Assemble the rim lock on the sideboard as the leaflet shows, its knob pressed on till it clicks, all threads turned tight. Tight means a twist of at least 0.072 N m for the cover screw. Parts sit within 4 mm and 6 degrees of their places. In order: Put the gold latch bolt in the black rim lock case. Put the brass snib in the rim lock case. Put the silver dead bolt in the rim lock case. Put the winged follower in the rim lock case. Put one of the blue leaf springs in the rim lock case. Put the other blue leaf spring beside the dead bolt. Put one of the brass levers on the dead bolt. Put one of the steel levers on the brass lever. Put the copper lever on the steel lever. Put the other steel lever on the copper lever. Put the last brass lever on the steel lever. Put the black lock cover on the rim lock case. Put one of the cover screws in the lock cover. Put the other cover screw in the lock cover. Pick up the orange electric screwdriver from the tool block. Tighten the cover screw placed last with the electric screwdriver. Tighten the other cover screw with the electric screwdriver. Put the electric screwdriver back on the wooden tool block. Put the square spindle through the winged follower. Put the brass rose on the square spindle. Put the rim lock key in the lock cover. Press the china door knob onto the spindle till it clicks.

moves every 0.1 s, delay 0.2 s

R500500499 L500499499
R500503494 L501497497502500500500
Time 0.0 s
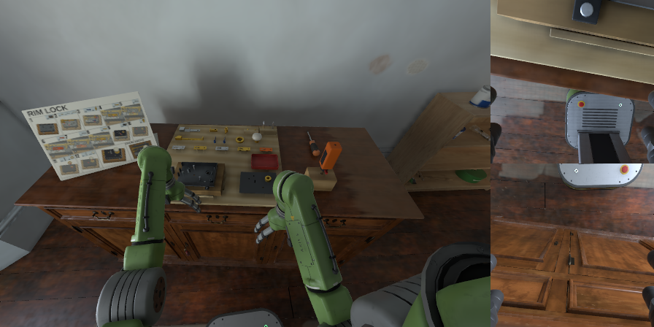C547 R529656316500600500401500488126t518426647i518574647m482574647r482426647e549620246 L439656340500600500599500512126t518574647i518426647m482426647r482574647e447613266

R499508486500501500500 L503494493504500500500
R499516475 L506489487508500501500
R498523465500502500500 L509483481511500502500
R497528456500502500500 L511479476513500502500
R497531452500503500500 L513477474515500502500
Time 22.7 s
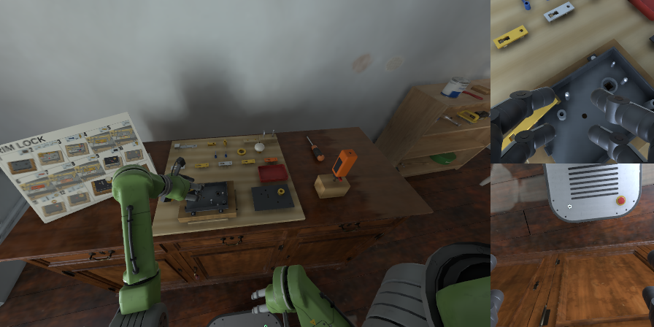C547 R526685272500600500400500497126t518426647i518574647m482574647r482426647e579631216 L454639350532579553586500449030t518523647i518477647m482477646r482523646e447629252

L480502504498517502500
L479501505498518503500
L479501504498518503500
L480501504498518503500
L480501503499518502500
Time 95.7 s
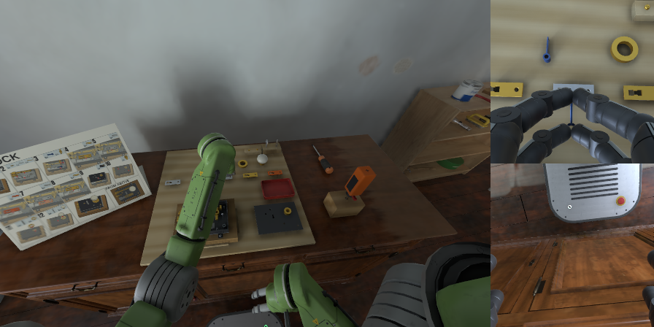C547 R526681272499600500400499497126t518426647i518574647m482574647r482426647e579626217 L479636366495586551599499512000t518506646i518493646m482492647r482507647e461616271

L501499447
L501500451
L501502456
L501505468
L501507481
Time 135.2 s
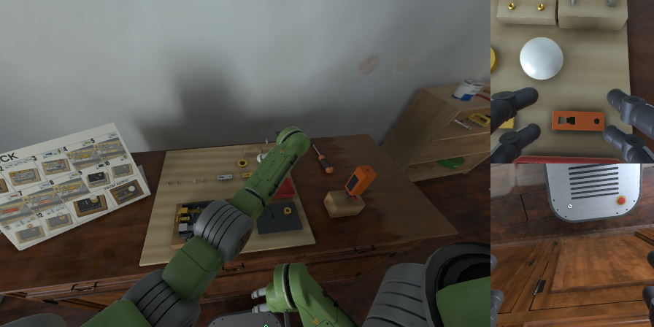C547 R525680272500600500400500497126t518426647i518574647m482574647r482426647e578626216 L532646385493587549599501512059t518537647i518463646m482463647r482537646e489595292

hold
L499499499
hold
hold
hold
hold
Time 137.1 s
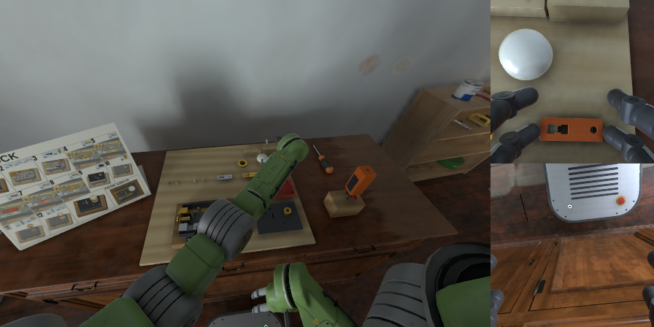C547 R525680272500600500400500497126t518426647i518574647m482574647r482426647e578626217 L533652387494587550599500512059t518537647i518463646m482465647r482536647e490597293

hold
Lm500509499r500491500
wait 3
Lr500491498
hold
hold
L499496499
L499490499
L498479499
L496472495
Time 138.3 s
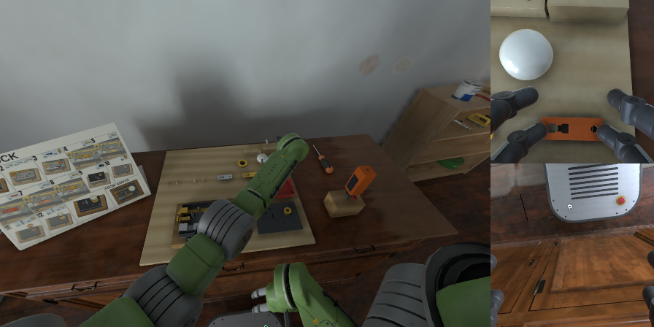C547 R525680272500600500400500497126t518426647i518574647m482574647r482426647e578626217 L533652387494587549599500512059t518537647i518463646m482469648r482531648e491597294

L485471485
L473475473
L463481465
L459485461
L457489460
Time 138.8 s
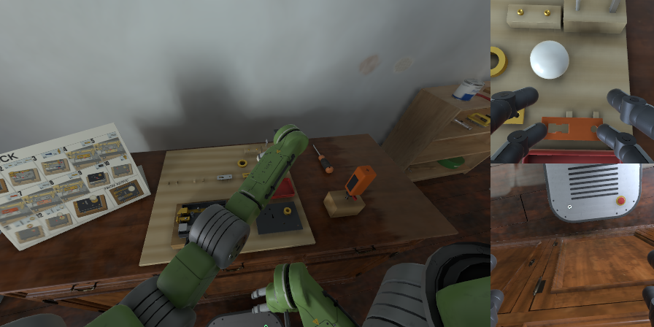C547 R525680271499600500400499497126t518426647i518574647m482574647r482426647e578626216 L527640381495586550599499511059t518537647i518463646m482469648r482531648e485597288

L457491461
L458494461
L458496460
L457498459
L457499459
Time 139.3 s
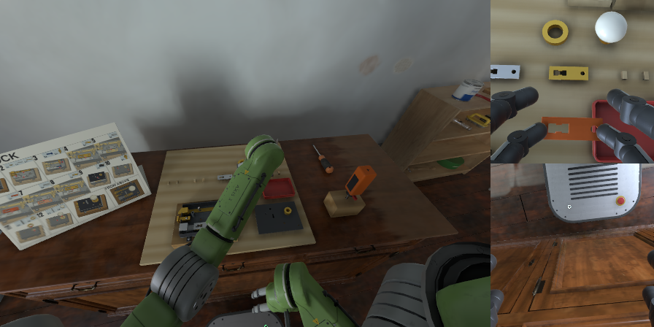C547 R526680272499600500400499497126t518426647i518574647m482574647r482426647e578626216 L507635362495586551599499511059t518537647i518463646m482469648r482531648e470606269

L457500459
L457501460
L457502460
L458502460
L460501462
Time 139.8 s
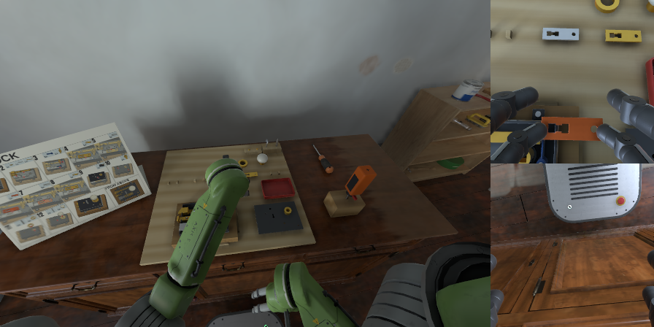C547 R526680272499600500400499497126t518426647i518574647m482574647r482426647e579626217 L486634342495586551599499511059t518537647i518463646m482469648r482531648e456615250

L464501466
L474504475
L483507485
L492506493
L497503498
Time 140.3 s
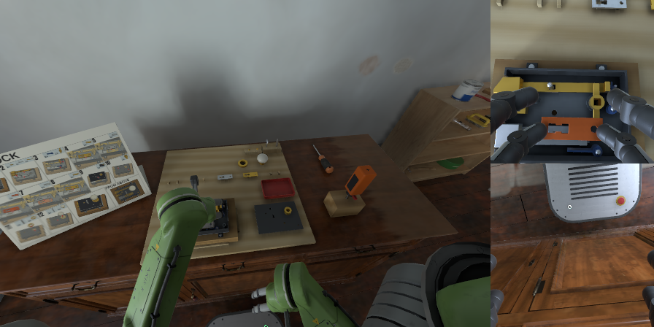C547 R526680272500600500400500497126t518426647i518574647m482574647r482426647e579626217 L468635324495586550599499511059t518537647i518463646m482469648r482531648e447617230

hold
hold
L500503499
L500507498
L500507498
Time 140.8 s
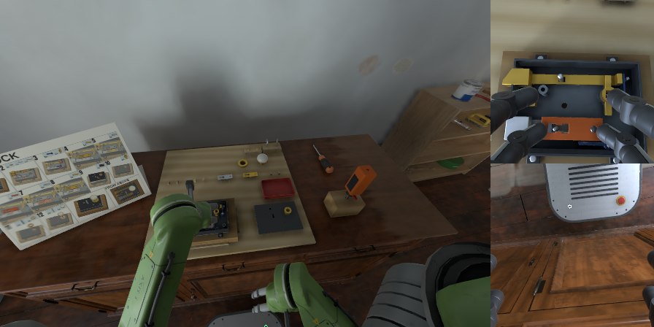C547 R526680272500600500400500497126t518426647i518574647m482574647r482426647e579626217 L465636323494587550599500512059t518537647i518463646m482469648r482531648e446618227

L500506499
L500505500
L500506500
L499507500
L499507500
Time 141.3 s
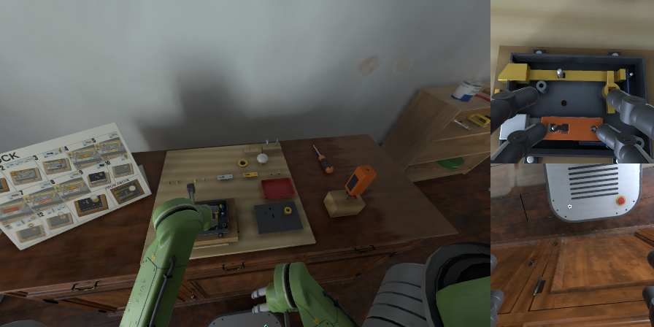C547 R526680272500600500400500497126t518426647i518574647m482574647r482426647e579626217 L465639322494587550599500512059t518537647i518463646m482469648r482531648e445619226

Le502519505
Le502519506
L499501500r500490498
hold
hold
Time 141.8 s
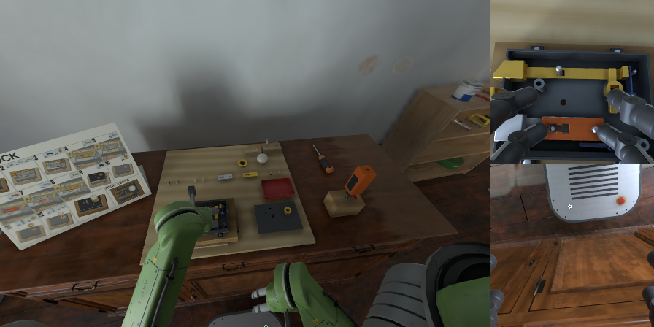C547 R526680272500600500400500497126t518426647i518574647m482574647r482426647e579626217 L465642322495587550599499512059t518537647i518463646m482470648r482532648e445621226

L500500500m500507499r500491499
Lm500503499r500496499
Lm500499500r500501500
Lt500501500i500499500
Lt500502500i500498500m500498500r500502500
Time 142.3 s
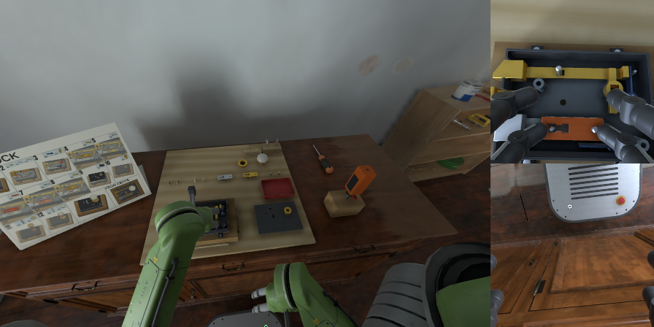C547 R526680272500600500400500497126t518426647i518574647m482574647r482426647e579626217 L465642322494587550599500512059t518537647i518463646m482469648r482532648e445621226

Lr500502500
L499499500t500499500i500501500m500498500
L499495500m500496499r500503499
L500491501m500494499r500504499
L501487506r500503499
L503485513m500498499r500501499
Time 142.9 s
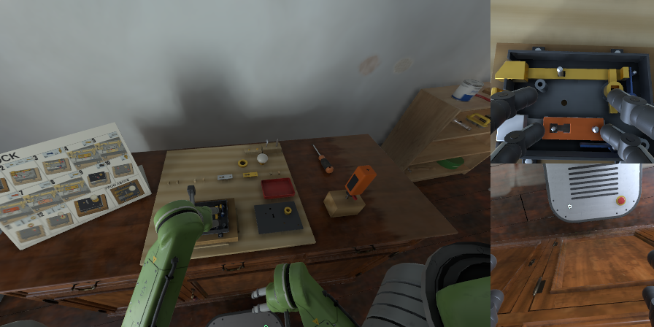C547 R526680272500600500400500497126t518426647i518574647m482574647r482426647e579626217 L465641322494587550599500512059t518538647i518462646m482466648r482536648e445620226

L506489528
L509496543
L511500552
L512501554
L513502555
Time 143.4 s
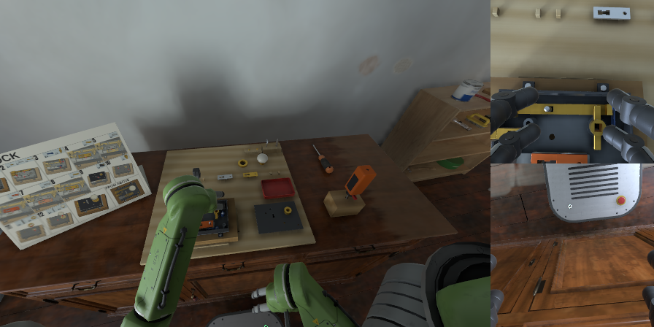C547 R526680272500600500400500497126t518426647i518574647m482574647r482426647e579626217 L468636336494587549599500512059t518537647i518463646m482463646r482537647e450618238

L512505554
L511509553
L511512552
L510514548
L509515542
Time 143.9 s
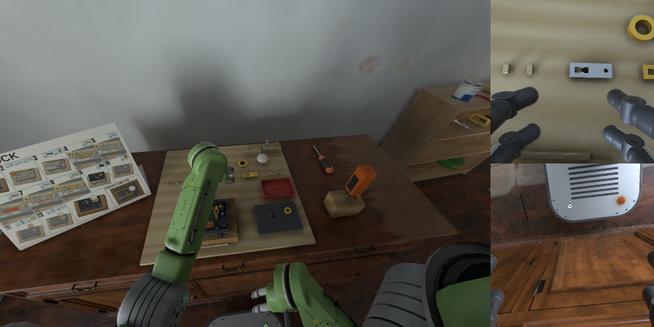C547 R526680272500600500400500497126t518426647i518574647m482574647r482426647e579626217 L474639360494587548599500512059t518537647i518463646m482463646r482537647e457614262

L507513531
L505510521
L503505510
hold
hold
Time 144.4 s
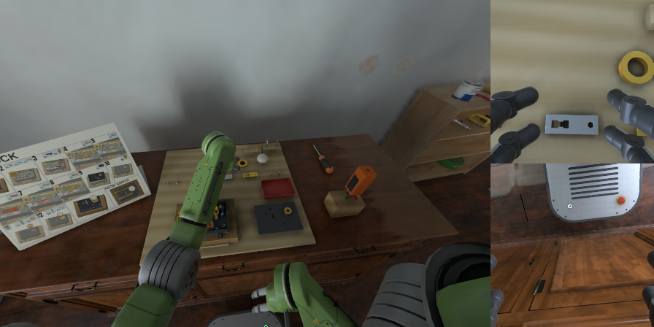C547 R526680272500600500400500497126t518426647i518574647m482574647r482426647e579626216 L478646380494587549599500512059t518537647i518463646m482463646r482537647e461612278

hold
L499500499
hold
hold
L499500498
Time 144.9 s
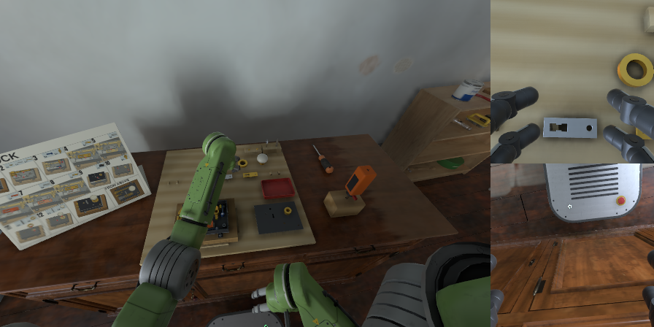C547 R526680272500600500400500497126t518426647i518574647m482574647r482426647e579626217 L479646381494587550599500512059t518537647i518463646m482463646r482537647e461612278

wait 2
L500499499
L500499499
L500503499
L499509498
L499514498
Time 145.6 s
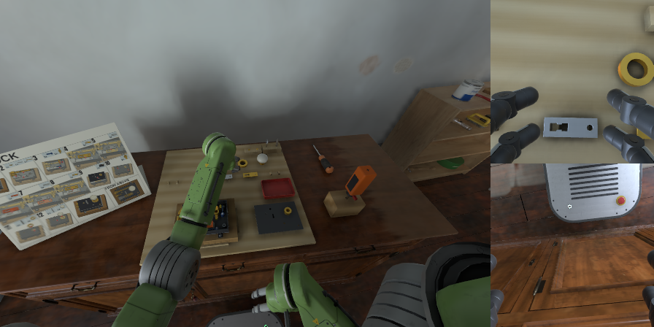C547 R526680272500600500400500497126t518426647i518574647m482574647r482426647e579626217 L479646381494587550599500512059t518537647i518463646m482463646r482537647e461612278

L499514499
L499510499
hold
hold
hold
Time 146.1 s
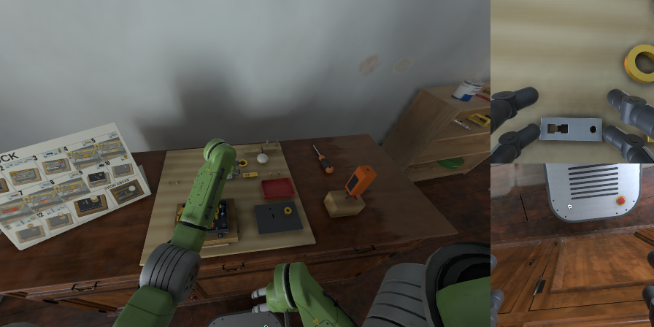C547 R526680272500600500400500497126t518426647i518574647m482574647r482426647e579626217 L478652381494587549599500512059t518537647i518463646m482463646r482537647e461615277

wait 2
L500499498
hold
L500498499
hold
L500499499
Lm500509500r500491500
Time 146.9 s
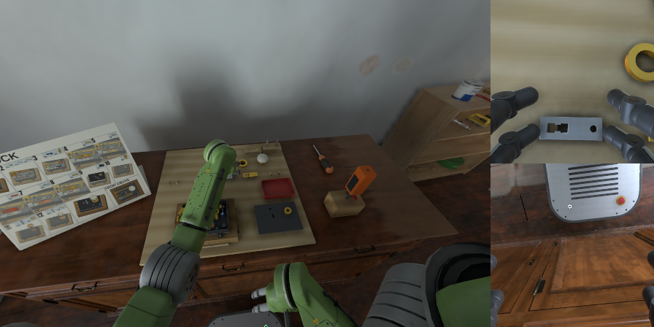C547 R526680272500600500400500497126t518426647i518574647m482574647r482426647e579626217 L478652380494587550599500512059t518537647i518463646m482463646r482537647e461615277

Lm500508501
Lm500508500r500492500
Lm500508500r500492500
Lm500509500r500492500
Lm500508500
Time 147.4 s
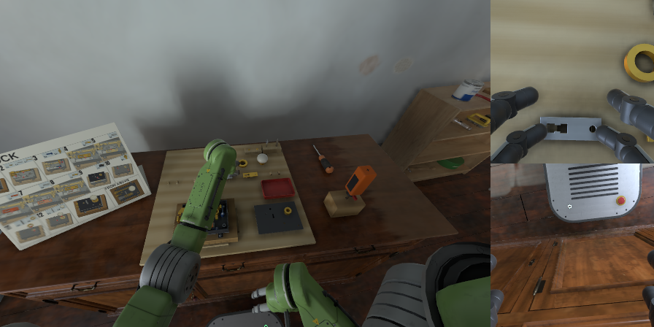C547 R526680272500600500400500497126t518426647i518574647m482574647r482426647e579626217 L479652380494587550599500512059t518537647i518463646m482470647r482529647e461615277

hold
Lm500501500
hold
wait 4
L499498499m500484500r500516500
hold
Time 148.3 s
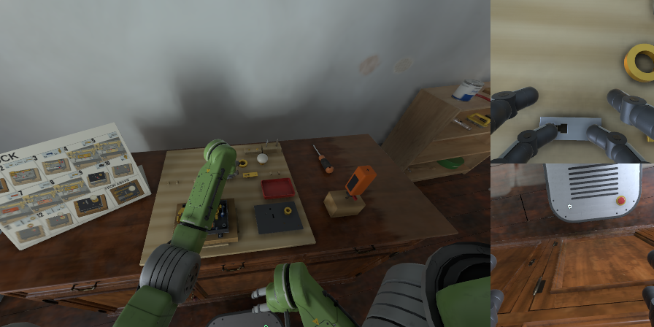C547 R526680272500600500400500497126t518426647i518574647m482574647r482426647e579626217 L479652380494587550599500512059t518537647i518463646m482479647r482521647e461615277

L499498499
hold
hold
L500499499
hold
L500500499
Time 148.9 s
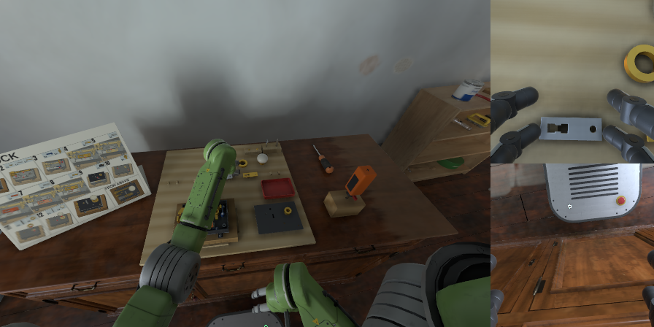C547 R526680272500600500400500497126t518426647i518574647m482574647r482426647e579626217 L479652381494587550599500512059t518537647i518463646m482463647r482537647e461615277

L499501498
L499502498
L499501499
hold
hold
hold
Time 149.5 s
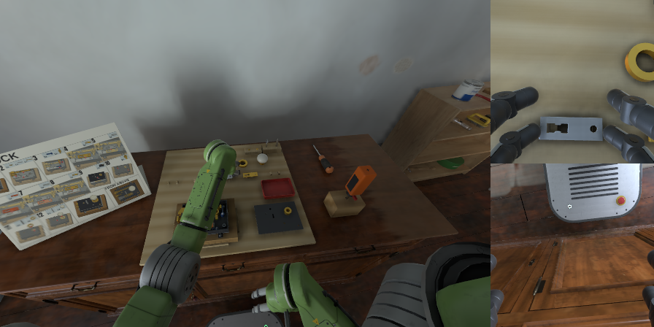C547 R526680272500600500400500497126t518426647i518574647m482574647r482426647e579626217 L478652380494587550599500512059t518537647i518463646m482463647r482537647e461615277

Lm500509500r500491500
hold
Lm500509500r500491500
Lm500509500r500491500
Lm500510499
Lr500491499
hold
L500500499500500501500
hold
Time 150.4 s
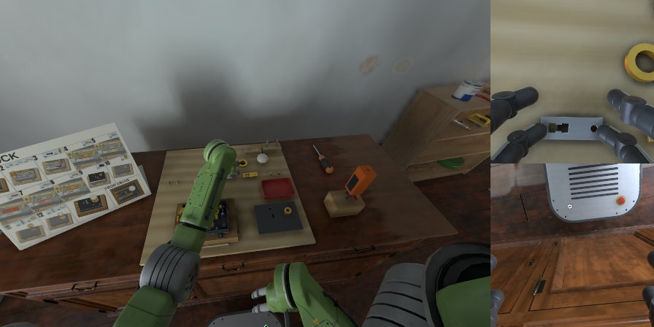C547 R526680272500600500400500497126t518426647i518574647m482574647r482426647e579626217 L478652381494587550599500512059t518537647i518463646m482469648r482531648e461615277

hold
L499500499
hold
L499499499
L499495499
L499489499
L500479498
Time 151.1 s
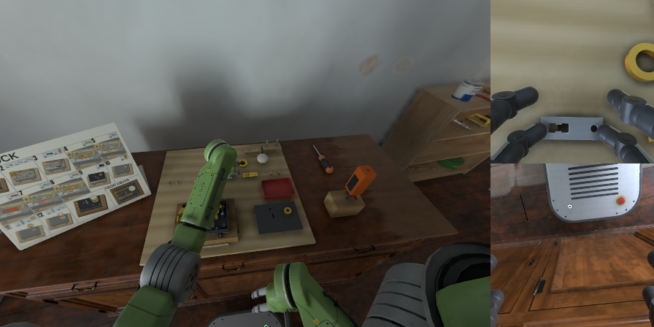C547 R526680272500600500400500497126t518426647i518574647m482574647r482426647e579626217 L478652380494587549599501512059t518537647i518463646m482469648r482532648e461615277

L499471494
L496468479
L492472463
L489478450
L487484445
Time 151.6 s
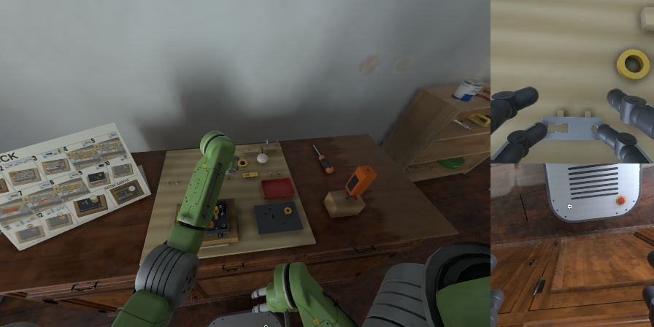C547 R526680272500600500400500497126t518426647i518574647m482574647r482426647e579626216 L478642377494586550599500512059t518537647i518463646m482469648r482532648e461611275

L486490443
L486495442
L487498442
L487501443
L488502445
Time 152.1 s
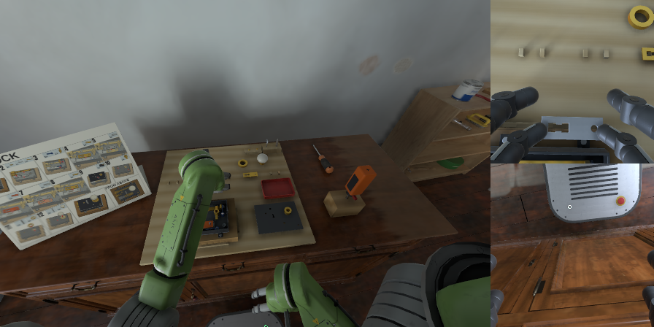C547 R526680272499600500400499497126t518426647i518574647m482574647r482426647e579626217 L471634347494586551599500511059t518537647i518463646m482469648r482532648e455614253

L489503451
L491505463
L494507476
L497506489
Le504530512
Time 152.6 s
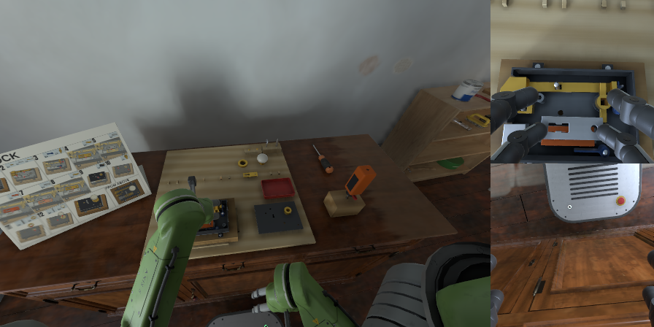C547 R526680272500600500400500497126t518426647i518574647m482574647r482426647e579626217 L466635324494586551599500512059t518537647i518463646m482469648r482532648e447617230

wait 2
Le506530515
Le505530515
hold
L500501500
hold
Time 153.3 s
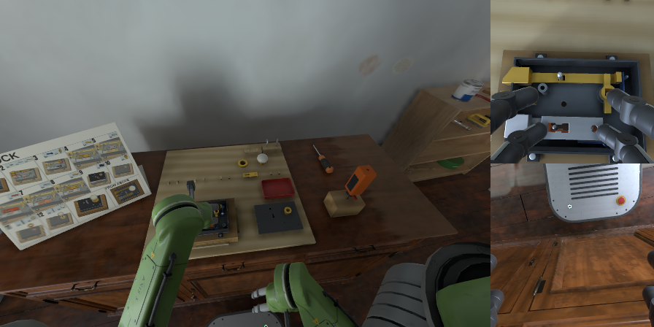C547 R526680272500600500400500497126t518426647i518574647m482574647r482426647e579626217 L466636322494587550599501512059t518537647i518463646m482469648r482532648e446617227

hold
hold
L499503500
L499506499
L500506499
L500505499
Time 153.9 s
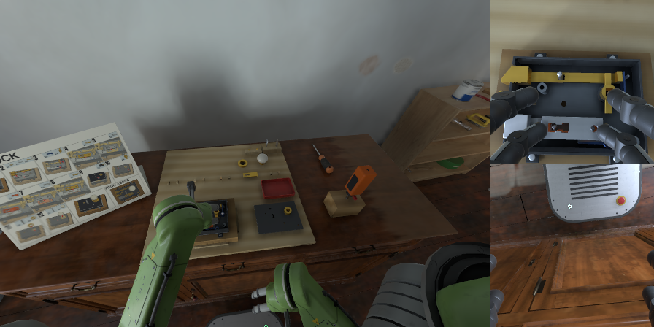C547 R526680272500600500400500497126t518426647i518574647m482574647r482426647e579626217 L466637322494587550599501512059t518537647i518463646m482469648r482532648e446617227

L500505500
L500504500
L500505500
L500505500
L499504500
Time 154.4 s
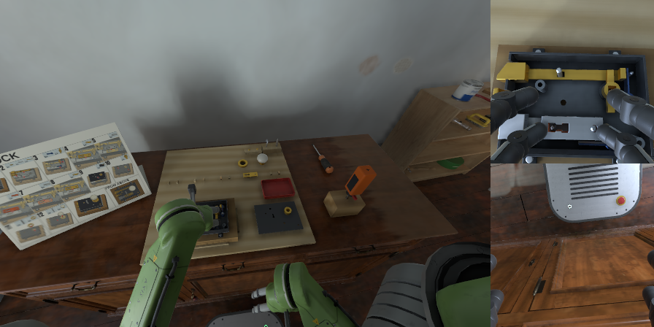C547 R526680272500600500400500497126t518426647i518574647m482574647r482426647e579626217 L466640322494587550599501512059t518537647i518463646m482469648r482532648e445618226

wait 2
L500500500
Lm500507499r500493499
Lm500502500r500498500
Lt500501500i500499500m500499500r500501500
Lt500502500i500498500m500498500r500502500
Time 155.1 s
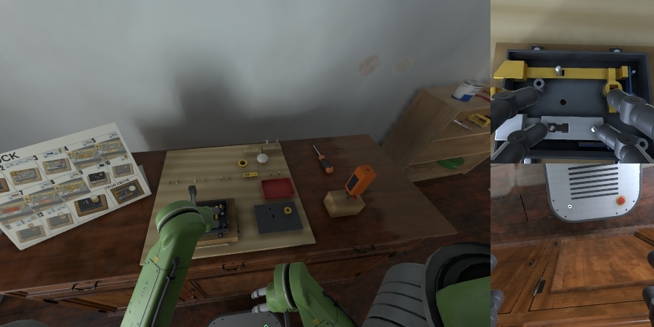C547 R526680272500600500400500497126t518426647i518574647m482574647r482426647e579626217 L466641322494587550599501512059t518537647i518463646m482469648r482532648e445619225

Lt500503500i500497500m500497500r500503500
Lt500501500i500499500
Lt500498500i500501500m500495499r500505499
L500499500i500502500m500495499
L500495500r500502499
L500492501m500499499
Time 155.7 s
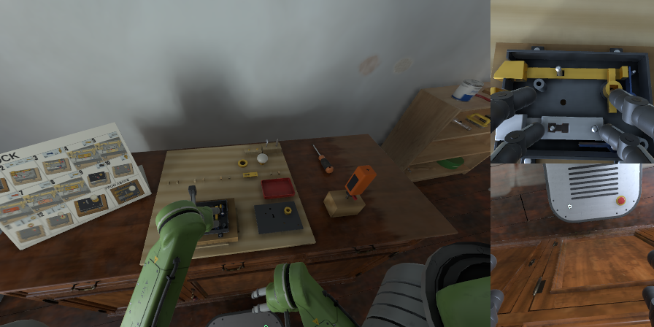C547 R526680272500600500400500497126t518426647i518574647m482574647r482426647e579626217 L466641322494587550599501512062t518539647i518461646m482466648r482535648e445619225

L504489506
L509488514
L517491527
L524496538
L529499545
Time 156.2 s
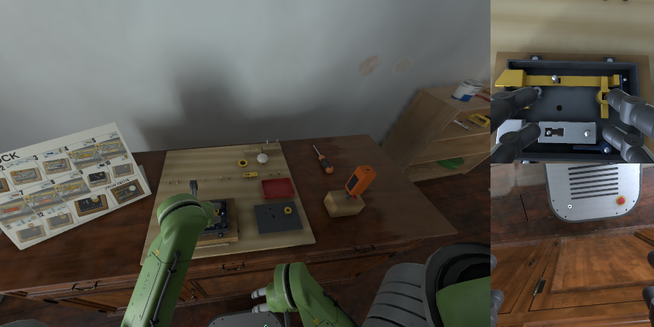C547 R526680272500600500400500497126t518426647i518574647m482574647r482426647e579626217 L467637325494587550599501512059t518537647i518462646m482463647r482537647e447617230

L531499547
L532500548
L531501547
L530504547
L531507547
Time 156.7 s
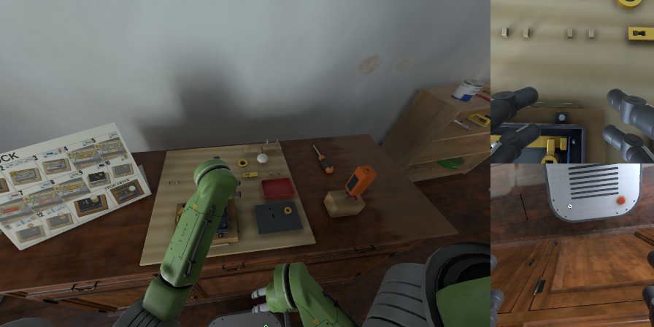C547 R526680272500600500400500497126t518426647i518574647m482574647r482426647e579626217 L482637347493587549599501512059t518537647i518462646m482463647r482537647e457614252

L530510546
L530512545
L527514542
L524514537
L518512527
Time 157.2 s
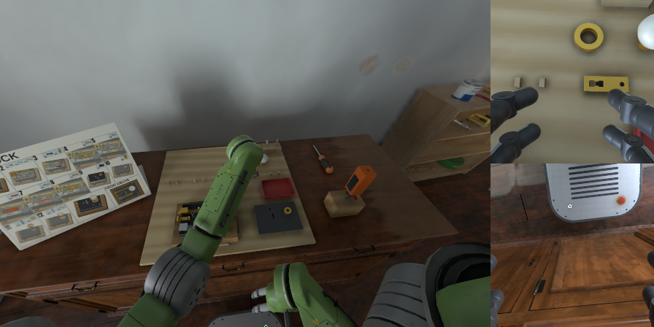C547 R526680272500600500400500497126t518426647i518574647m482574647r482426647e579626217 L497641371493587548599501512059t518537647i518462646m482463647r482537647e468609275

L513508518
L506504508
L501501502
hold
hold
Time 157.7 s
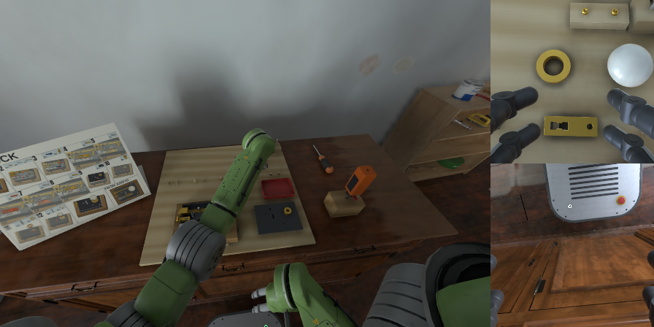C547 R525680272500600500400500497126t518426647i518574647m482574647r482426647e579626216 L506646384493587549599501512059t518537647i518462646m482463647r482537647e475605285

hold
hold
L499506499
L499513499
L498516498500500499500
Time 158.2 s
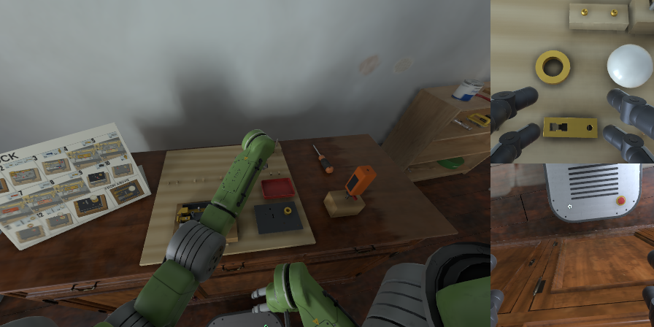C547 R526680272500600500400500497126t518426647i518574647m482574647r482426647e579626217 L506646384494587549599501512059t518537647i518462646m482463647r482537647e475605286

L499513498
L499507498
hold
L499499499
hold
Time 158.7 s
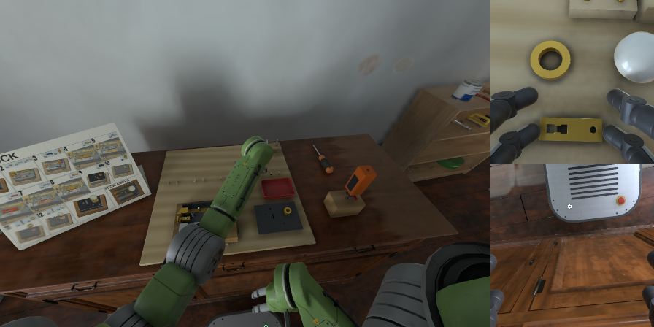C547 R526680272500600500400500497126t518426647i518574647m482574647r482426647e579626217 L506653384494587549599500512059t518537647i518462646m482463647r482537647e474608285

hold
hold
hold
L499498498
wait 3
Lm500509500r500491500
hold
Lm500509500r500491500
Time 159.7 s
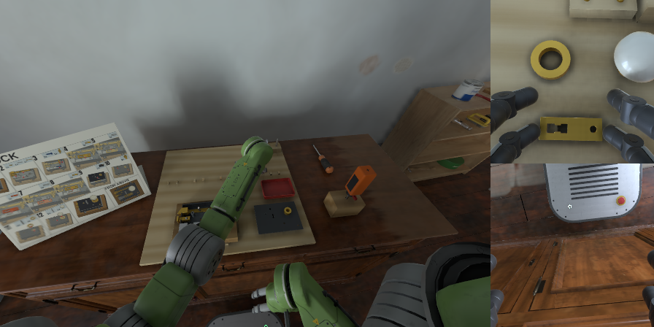C547 R526680272500600500400500497126t518426647i518574647m482574647r482426647e579626217 L506652384494587549599500512059t518537647i518462646m482463647r482537647e474608285

Lm500509500r500491499
Lr500490499
hold
Lm500510499
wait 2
L499496499
L499491499
L499482499
